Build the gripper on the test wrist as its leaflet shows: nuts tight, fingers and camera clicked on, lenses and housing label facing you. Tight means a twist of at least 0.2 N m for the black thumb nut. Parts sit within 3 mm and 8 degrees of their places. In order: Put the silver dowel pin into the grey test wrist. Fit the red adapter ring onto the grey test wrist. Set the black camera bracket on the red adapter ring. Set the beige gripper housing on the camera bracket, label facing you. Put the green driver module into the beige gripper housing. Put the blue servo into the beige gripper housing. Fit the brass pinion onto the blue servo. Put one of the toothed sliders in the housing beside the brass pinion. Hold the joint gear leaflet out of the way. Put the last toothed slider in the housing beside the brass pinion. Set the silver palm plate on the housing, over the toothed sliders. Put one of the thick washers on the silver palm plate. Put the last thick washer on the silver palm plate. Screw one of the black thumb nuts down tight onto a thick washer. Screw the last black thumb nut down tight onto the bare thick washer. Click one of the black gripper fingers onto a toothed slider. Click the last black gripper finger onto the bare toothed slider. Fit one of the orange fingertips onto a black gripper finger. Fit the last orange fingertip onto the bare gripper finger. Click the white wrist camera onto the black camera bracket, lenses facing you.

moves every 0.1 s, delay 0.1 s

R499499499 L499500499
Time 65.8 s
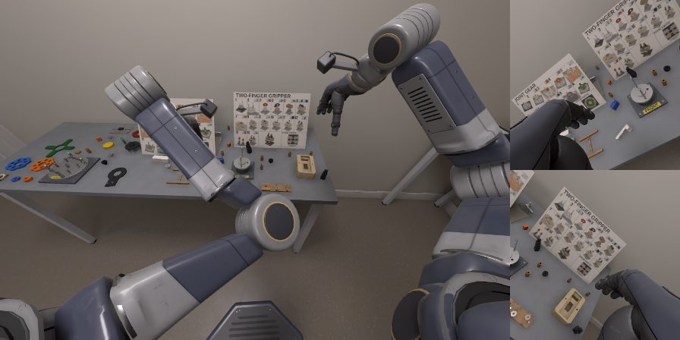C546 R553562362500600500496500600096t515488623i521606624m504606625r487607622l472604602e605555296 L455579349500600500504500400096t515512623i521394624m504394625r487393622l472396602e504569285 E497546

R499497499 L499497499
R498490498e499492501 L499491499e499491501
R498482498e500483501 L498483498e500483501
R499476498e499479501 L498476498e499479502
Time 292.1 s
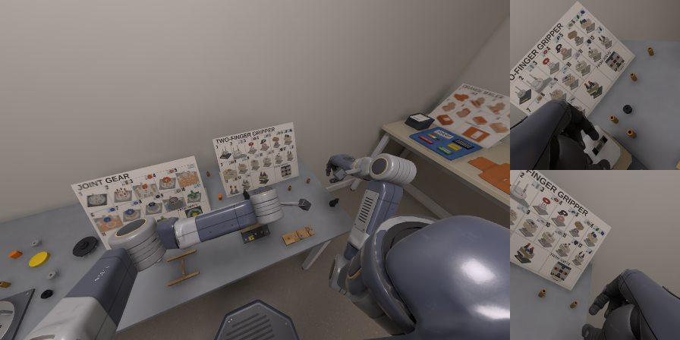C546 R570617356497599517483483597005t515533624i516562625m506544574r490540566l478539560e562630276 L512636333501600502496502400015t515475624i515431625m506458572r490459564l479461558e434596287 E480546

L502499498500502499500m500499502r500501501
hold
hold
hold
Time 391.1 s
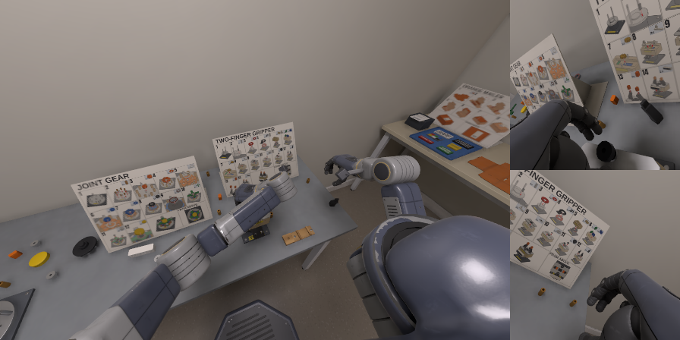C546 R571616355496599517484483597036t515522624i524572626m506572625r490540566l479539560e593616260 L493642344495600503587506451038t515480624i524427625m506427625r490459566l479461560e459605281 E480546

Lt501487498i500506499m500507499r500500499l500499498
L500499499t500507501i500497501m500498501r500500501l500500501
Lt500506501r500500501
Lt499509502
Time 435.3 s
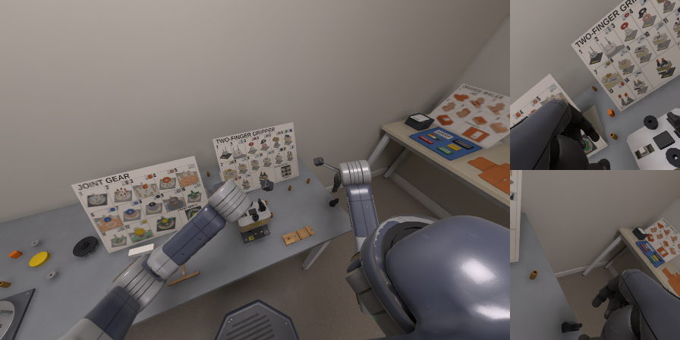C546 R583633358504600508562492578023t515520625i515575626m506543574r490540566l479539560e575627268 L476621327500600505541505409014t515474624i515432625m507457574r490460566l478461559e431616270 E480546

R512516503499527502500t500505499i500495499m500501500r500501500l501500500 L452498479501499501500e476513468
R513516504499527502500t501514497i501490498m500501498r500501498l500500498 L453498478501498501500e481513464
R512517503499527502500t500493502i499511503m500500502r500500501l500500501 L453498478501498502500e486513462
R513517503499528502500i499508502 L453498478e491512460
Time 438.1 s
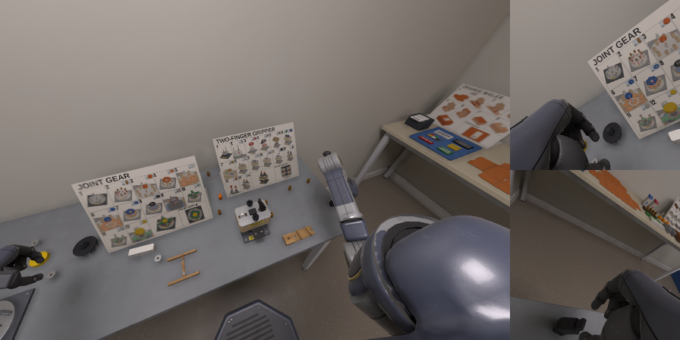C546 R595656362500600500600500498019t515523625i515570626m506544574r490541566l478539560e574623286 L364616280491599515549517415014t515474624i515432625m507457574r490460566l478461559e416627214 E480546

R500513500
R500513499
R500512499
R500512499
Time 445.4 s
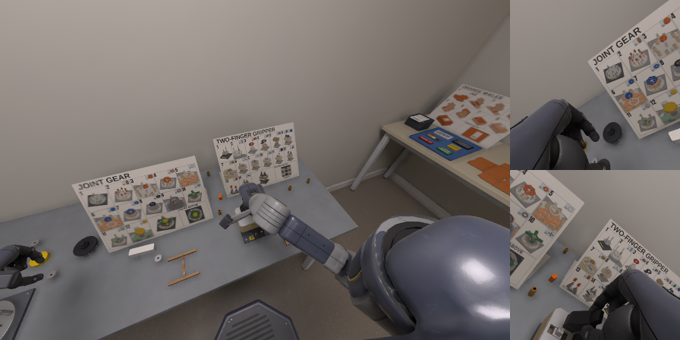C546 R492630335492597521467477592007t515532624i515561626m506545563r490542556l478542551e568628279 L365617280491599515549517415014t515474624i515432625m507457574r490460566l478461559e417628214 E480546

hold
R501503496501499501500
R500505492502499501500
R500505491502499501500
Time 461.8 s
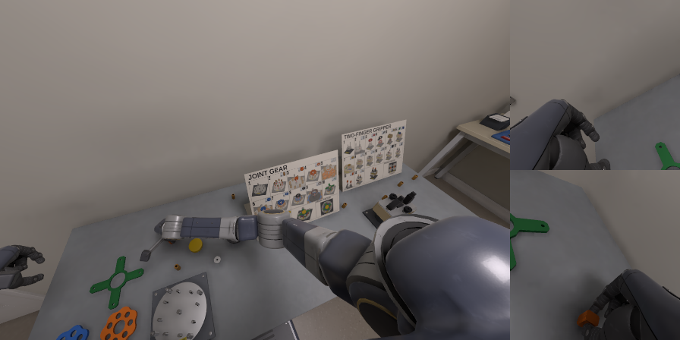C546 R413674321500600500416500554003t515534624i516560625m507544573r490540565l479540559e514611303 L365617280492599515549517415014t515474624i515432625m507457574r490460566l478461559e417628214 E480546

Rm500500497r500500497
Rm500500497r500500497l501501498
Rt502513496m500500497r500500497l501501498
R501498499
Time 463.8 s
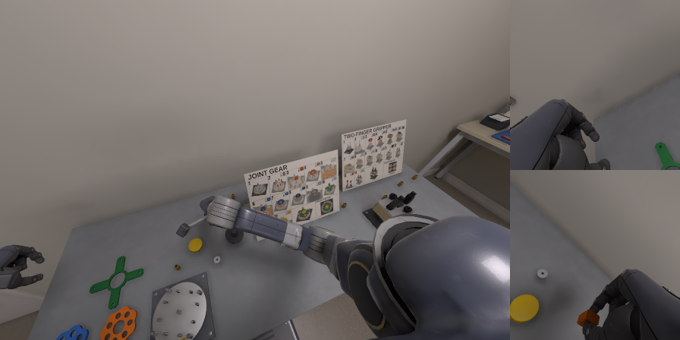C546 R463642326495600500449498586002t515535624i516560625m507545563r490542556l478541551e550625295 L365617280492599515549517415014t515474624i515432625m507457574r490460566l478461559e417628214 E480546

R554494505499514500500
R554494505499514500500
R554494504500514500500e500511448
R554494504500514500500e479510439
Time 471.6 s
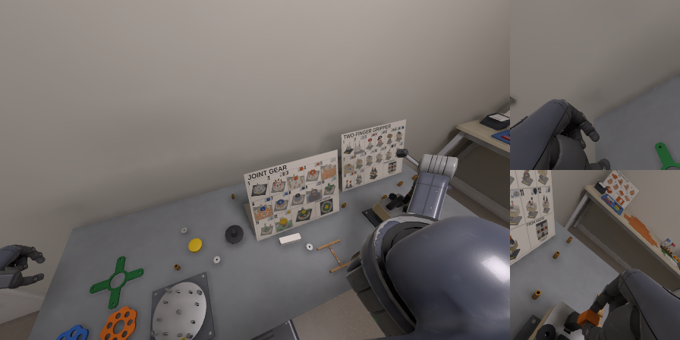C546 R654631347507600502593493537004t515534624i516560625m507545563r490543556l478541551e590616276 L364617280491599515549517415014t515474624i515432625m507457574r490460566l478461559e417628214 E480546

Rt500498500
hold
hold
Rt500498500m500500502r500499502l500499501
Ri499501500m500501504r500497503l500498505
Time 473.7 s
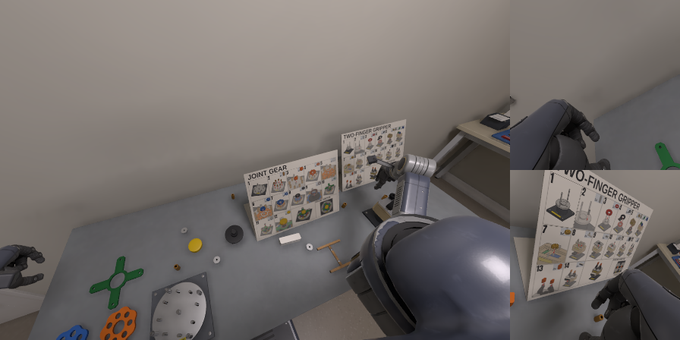C546 R628639367502600502546497589020t515522624i515571625m506543574r490540566l479539560e588618276 L364617280491599515549517415014t515474624i515432625m507457574r490460566l478461559e416628214 E480546

R468520525499474501500e501496511
R468519524499474501500e501494513
R470522522499476501500e500494514
R475526519500479500500e499495514
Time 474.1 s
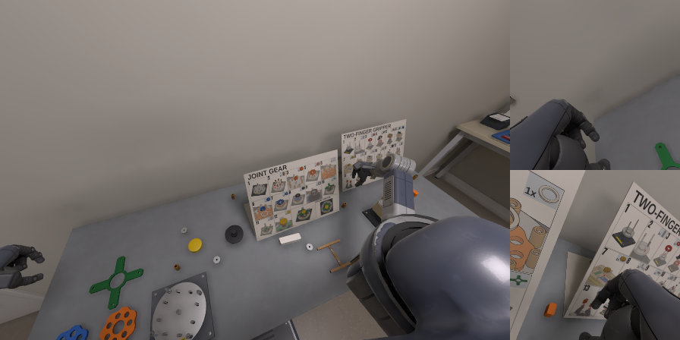C546 R614648378500600500507500600020t515522624i515571625m506543574r490540566l479539560e589616281 L364617280491599515549517415014t515474624i515432625m507457574r490460566l478461559e416627214 E480546

R481529513500484500500
R487531508500490501500
R493528504500495501500
R497521501501498500500
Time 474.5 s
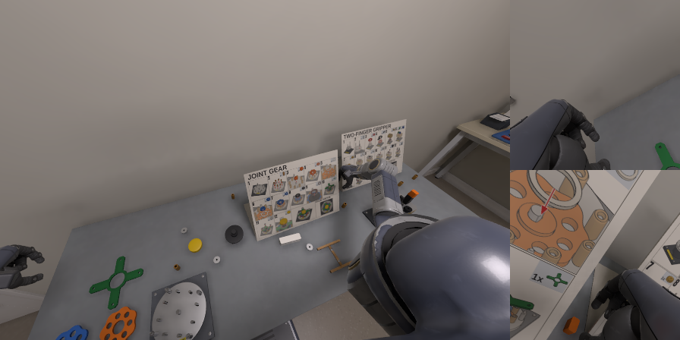C546 R606661384499600499486501599020t515522624i515571625m506543574r490540566l479539560e588614286 L364617280491599515549517415014t515474624i515432625m507457574r490460566l478461559e416627214 E480546

R499513499
R500505499500500500500
hold
R500499499
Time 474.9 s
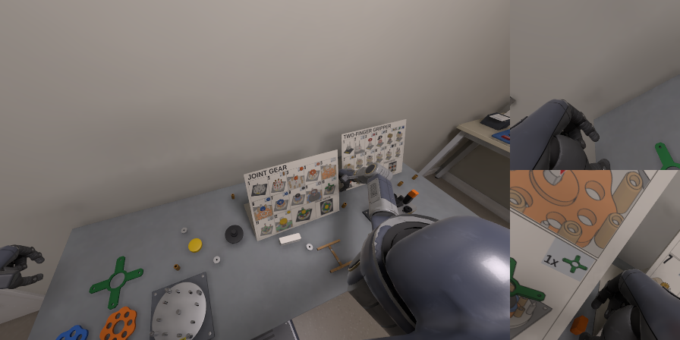C546 R606666385499600500485500599020t515522624i515571625m506543574r490540566l479539560e586615287 L364617280491599515549517415014t515474624i515432625m507457574r490460566l478461559e416628214 E480546

hold
R500502499
R501507498500499499500
R500511498
R500512499
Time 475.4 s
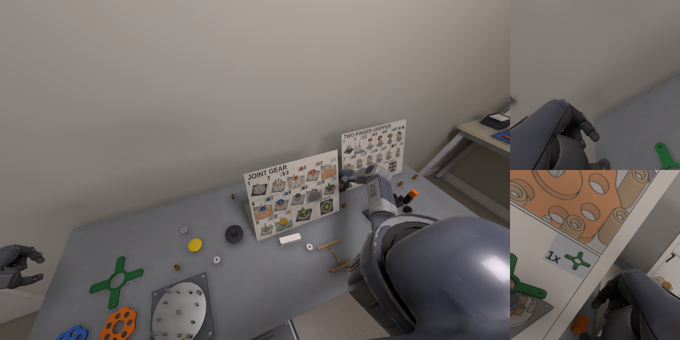C546 R606668384500600500484500599020t515522624i515571625m506543574r490540566l479539560e586615287 L364617280491599515549517415014t515474624i515432625m507457574r490460566l478461559e416628214 E480546

R500511499
R500509499501500500500r500500501
R500506499
hold
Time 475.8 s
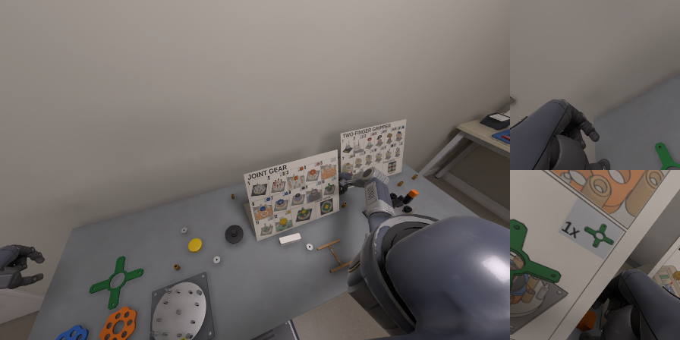C546 R606673384500600500484500599020t515522624i515571625m506543574r490540566l479539560e585615288 L364617280491599515549517415014t515474624i515432625m507457574r490460566l478461559e416628214 E480546

hold
hold
Rt500504500i500496500
hold
Rt500504500i500496500
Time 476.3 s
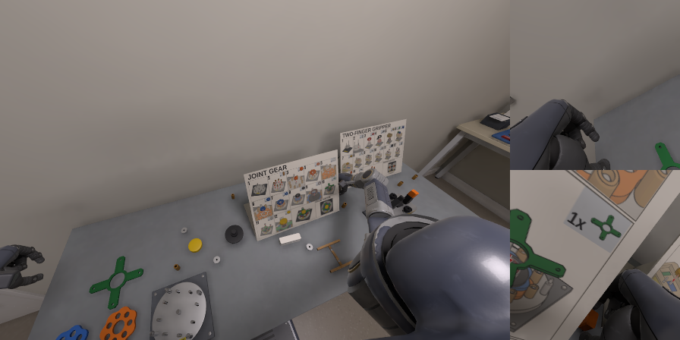C546 R606674384500600500484500599018t515524624i515570625m506543574r490540566l479539560e585616287 L364617280491599515549517415014t515474624i515432625m507457574r490460566l478461559e416628214 E480546

Rt500503500i500496500
Rt500503500i500496500
Rt500503500i500496500
Rt500503500i500495500
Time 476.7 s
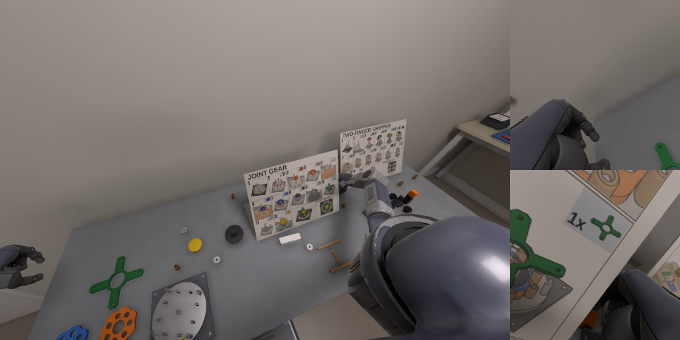C546 R606674384500600500484500599012t515528624i515565625m506543574r490540566l479539560e585616287 L364617280491599515549517415014t515474624i515432625m507457574r490460566l478461559e416628214 E480546

Rt500503500i500495500
Rt500499500i500499500
Rt501505499i501495498m500500499r500500499l500500499
Rt501511497i502490496m500500497r500500497l501500497
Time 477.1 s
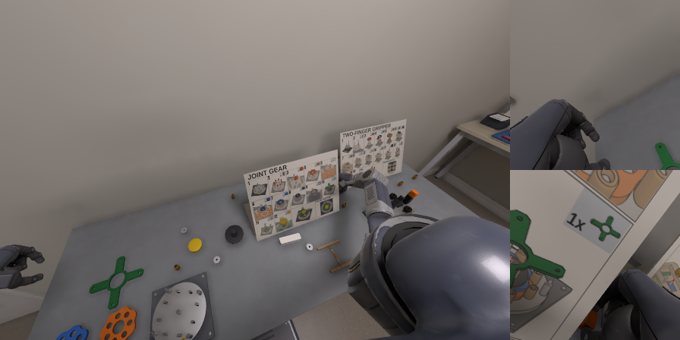C546 R606674384500600500484500599010t515528624i515563626m506543574r490540566l479539559e585616288 L364617280491599515549517415014t515474624i515432625m507457574r490460566l478461559e416628214 E480546

Rt501515496i502487496
Rm500500497r500500497
Rm500500497r500500497l501500497
Rm500500497
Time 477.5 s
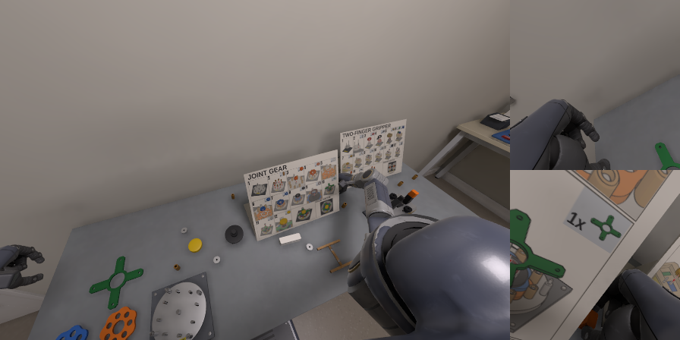C546 R606674384500600500484500599008t515530624i516562625m506544571r490540563l479539557e585616287 L364617280491599515549517415014t515474624i515432625m507457574r490460566l478461559e416627214 E480546

Rm500500497r500500497
Rm500500497r500500497l500500498
R500496499
R500491499m500500497r500501497l500501498
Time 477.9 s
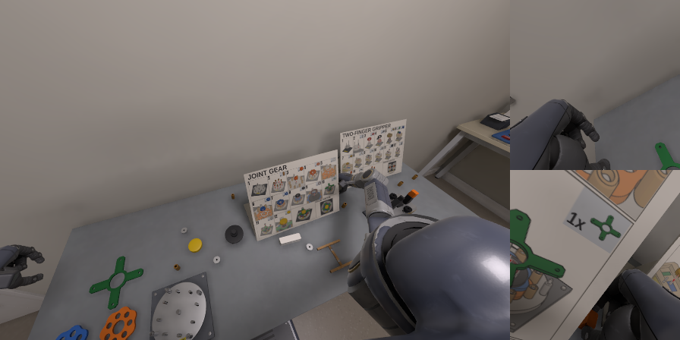C546 R606674384500600500484500599008t515530624i516562625m506544567r491540559l479539554e585615287 L364617280491599515549517415014t515474624i515432625m507457574r490460566l478461559e416627214 E480546

R500482498
R501472497t502513496m500500497l500501499
R505464493501499500500
R510458488501498501500m500501498r499501499l500501499e512495491
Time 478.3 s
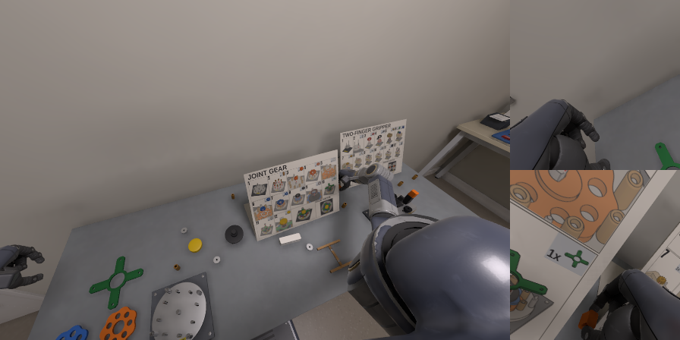C546 R607664384500600501484499599007t515531624i516562625m507544564r491541557l479540552e586615286 L364617280491599515549517415014t515474624i515432625m507457574r490460566l478461559e416627214 E480546

R515459481501498501500e514494488
R520463475502497501500
R523467472503496501500
R525469470503496501500i502487496r500502499l500501500
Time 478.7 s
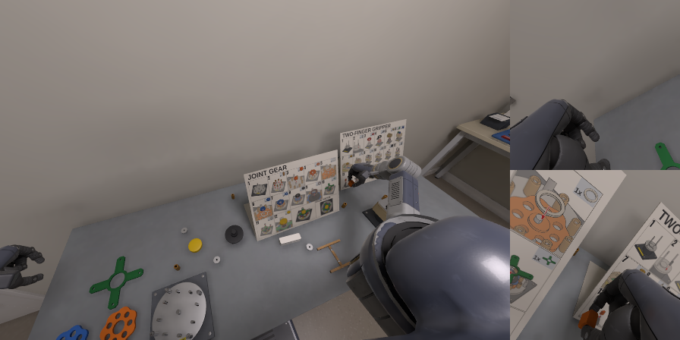C546 R614647375500600504480496598008t515531624i516562625m507545563r490542556l479541551e591614281 L364617280491599515549517415014t515474624i515432625m507457574r490460566l478461559e416628214 E480546

R526470469503496501500
R526471469503496501500
R526471469503496501500
R526471468503496501500e515489487
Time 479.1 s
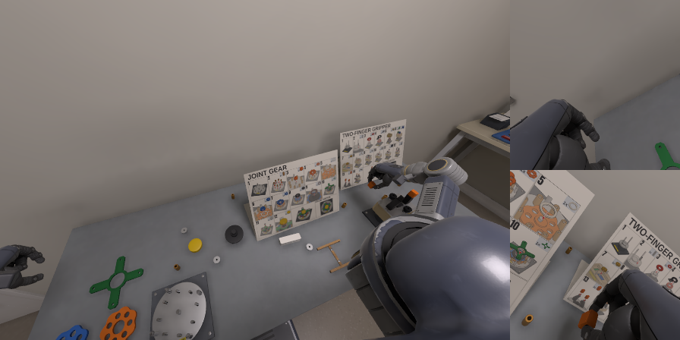C546 R625634362498600509474491596008t515531624i516562625m507545563r490543556l478542551e595612274 L364617280491599515549517415014t515474624i515432625m507457574r490460566l478461559e416628214 E480546

R526471469503496501500e513489491
R526472470503497501500e510490497
R522478474502497501500
R516488479502497501500
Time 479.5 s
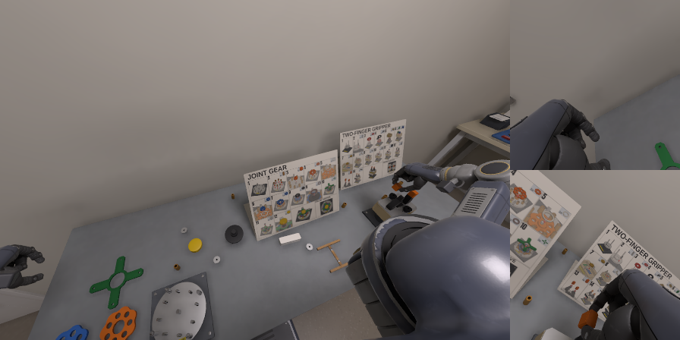C546 R637622349497599514469486594008t515531624i516562625m507545563r490543556l478542551e600608271 L364617280491599515549517415014t515474624i515432625m507457574r490460566l478461559e416628214 E480546

R510497485
R505505492
R502507497
hold
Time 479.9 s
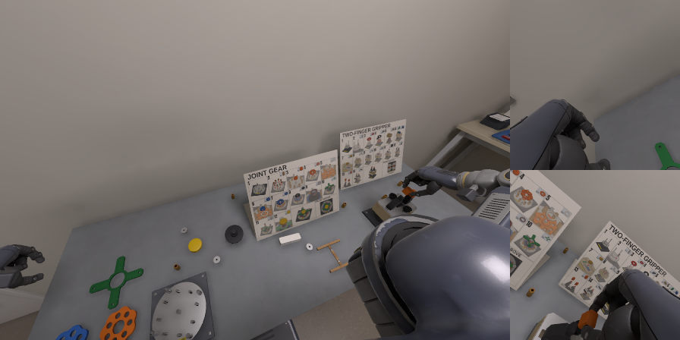C546 R641622344495599515467484593008t515531624i516562625m507545563r490543556l478542551e602606269 L364617280491599515549517415014t515474624i515432625m507457574r490460566l478461559e416627214 E480546

hold
hold
R498501497
R498503494501499501500e495505501
R498504493e494506503
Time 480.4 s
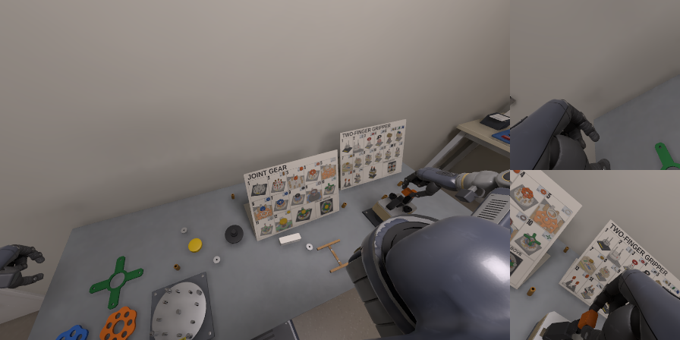C546 R640623344495599515467484593008t515531624i516562625m507545563r490543556l478542551e601607268 L364617280491599515549517415014t515474624i515432625m507457574r490460566l478461559e416627214 E480546

R498504495e495505502
R498503497e497504501
R499502498
R500501499
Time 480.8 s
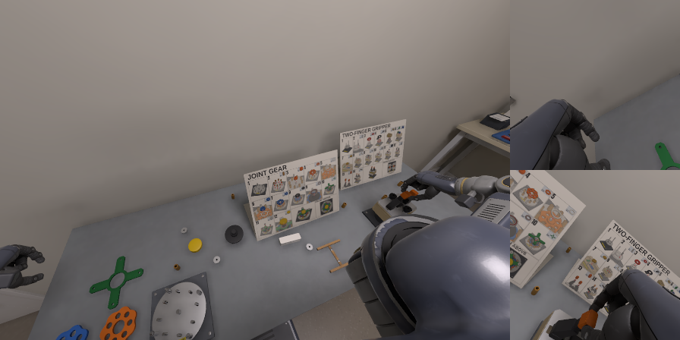C546 R640625342494599516467483593008t515531624i516562625m507545563r490543556l478542551e599609269 L364617280491599515549517415014t515474624i515432625m507457574r490460566l478461559e416627214 E480546

hold
R499500500
R499499501
R499499501497500498500
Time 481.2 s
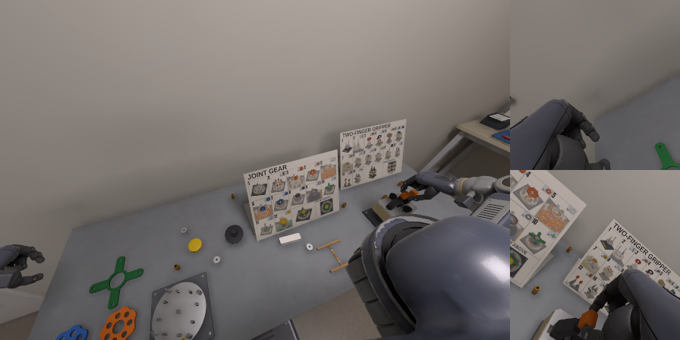C546 R640625342494599516467483593008t515531624i516562625m507545563r490543556l478542551e599609269 L364616280491599515549517415014t515474624i515432625m507457574r490460566l478461559e416627214 E480546

R499499501493500497500
R498500502492500497500
R498500501493500497500
R499500500495500498500
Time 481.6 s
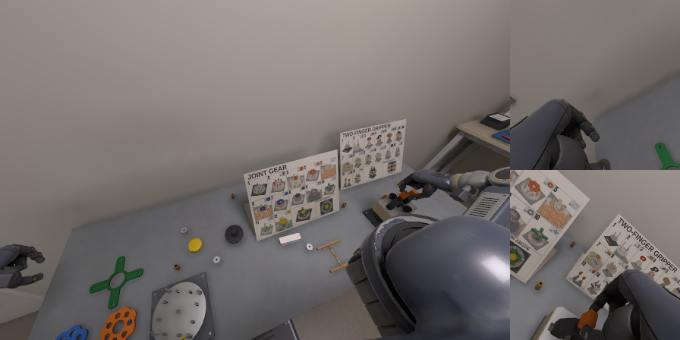C546 R639626343498600508466492594008t515531624i516562625m507545563r490543556l478542551e600608271 L364616280491599515549517415014t515474624i515432625m507457574r490460566l478461559e416627214 E480546

R500501499497500499500
hold
R500499499499500500500
hold
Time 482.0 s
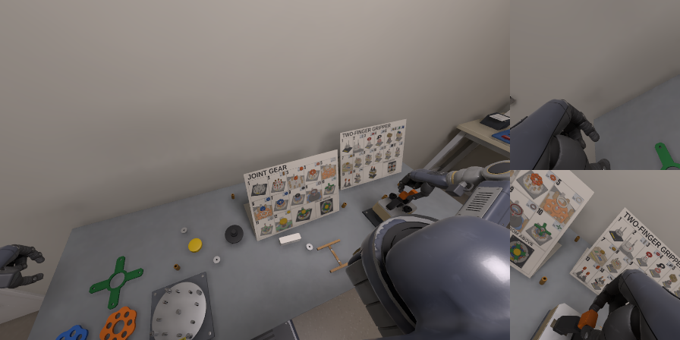C546 R639626343500600502466498594008t515531624i516562625m507545563r490543556l478542551e601607272 L364616280491599515549517415014t515474624i515432625m507457574r490460566l478461559e416627214 E480546

R499499499
R499500498
R500505498
R500510499
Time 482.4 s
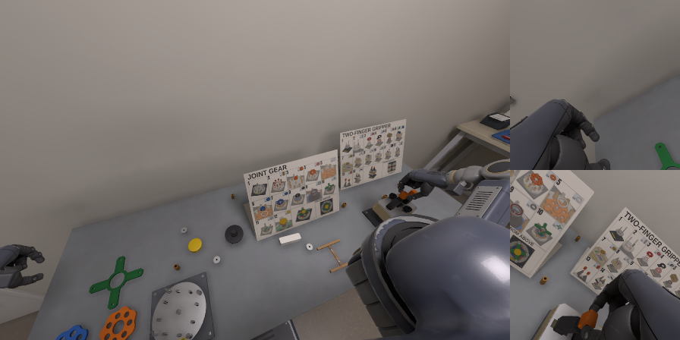C546 R639626343500600501466499594008t515531624i516562625m507545563r490543556l478542551e601606272 L364616280491599515549517415014t515474624i515432625m507457574r490460566l478461559e416627214 E480546

R499510499
R499507499
R500503498
R500501498
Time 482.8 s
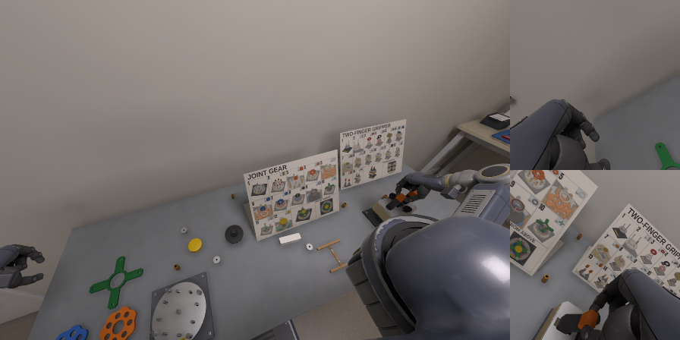C546 R639630343500600501466499594008t515531624i516562625m507545563r490543556l478542551e600608272 L364616280491599515549517415014t515474624i515432625m507457574r490460566l478461559e416627214 E480546

hold
hold
Rt501506498i500493498
Rt500501500i500499500
Rt500499500i500502500
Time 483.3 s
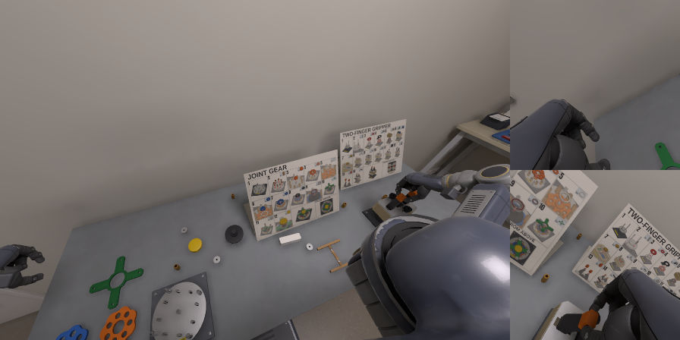C546 R639630343500600501466499594009t515530624i516562625m507545563r490543556l478542551e600608272 L364617280491599515549517415014t515474624i515432625m507457574r490460566l478461559e416627214 E480546

Rt500498500i500503500
Rt500497500i500503500
hold
Ri500502500m500499502r500499502l500499501
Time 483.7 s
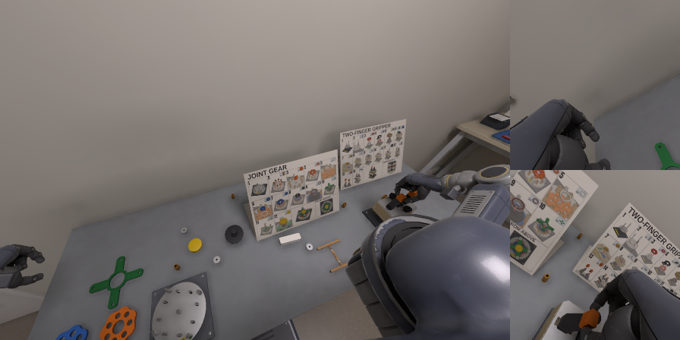C546 R639631343500600501466499594013t515527624i516566625m507545563r490543556l478542551e600608272 L364616280491599515549517415014t515474624i515432625m507457574r490460566l478461559e416627214 E480546

Ri500502500m500499506r500498504l500498503
Rr500497505l501498506
Rt500499501m500500506r500499506l500499504
Rm500500505
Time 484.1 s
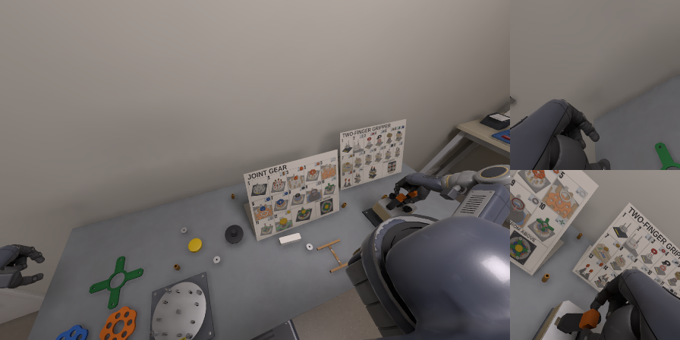C546 R639631343500600501466499594014t515526624i516568626m507544568r490541560l478540555e600608272 L364616280491599515549517415014t515474624i515432625m507457574r490460566l478461559e416627214 E480546

Rt500499500i499500500m500500505r500501503l500500502
Rr500500502
R500495499r500500502
R500489499l500500501
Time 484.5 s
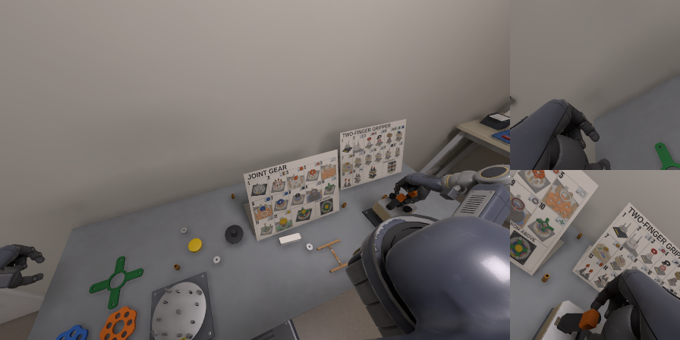C546 R639631343500600501466499594016t515525624i515568626m507544573r490541564l478540558e600608272 L364616280491599515549517415014t515474624i515432625m507457574r490460566l478461559e416627214 E480546

R495484498500498500500r500499501
R486481496500494500500r500499501l501500501
R475485493500490500500
R463494490500485500500
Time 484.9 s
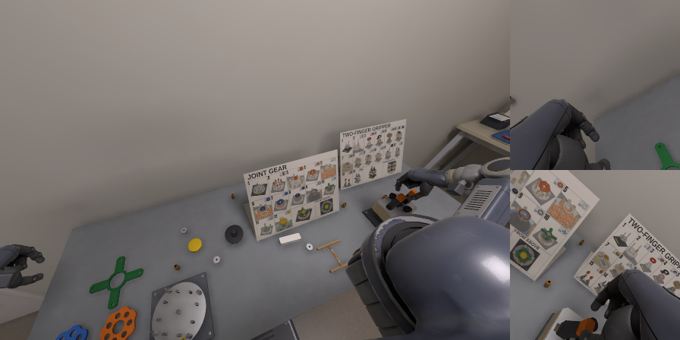C546 R635624343500600501461499592016t515525624i515568626m507544573r490540566l478540559e601607272 L364616280491599515549517415014t515474624i515432625m507457574r490460566l478461559e416627214 E480546

R456500489500482500500l500499501e489513493
R454501489500481500500e489513493
R456502489500482501500
R460502490500484501500
